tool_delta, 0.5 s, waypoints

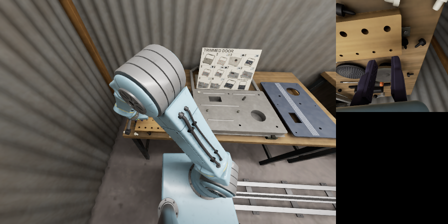R -185 573 345, -1 97 23, -100 0 -6, 24. Base. Head 0 55. Camera 665, 0 82 57, 100 0 0

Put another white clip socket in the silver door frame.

R557610503517477551500 B500500500
